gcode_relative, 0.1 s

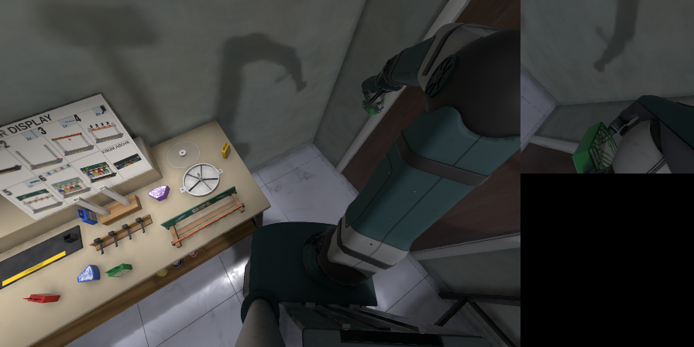R 577 -205 292, 3 -49 -87, 95 29 -13, 33, tips 16 13 124, 15 78 125, 6 45 63. Base. Head 2 62. Camera 4 175 804, 47 2 -88, 4 -100 0

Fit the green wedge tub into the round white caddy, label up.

G91 G1 X0.0 Y0.0 Z0.0 A0.0 B0.0 C0.0 S17.7
M100 (base) 3.5 0.0 0.7
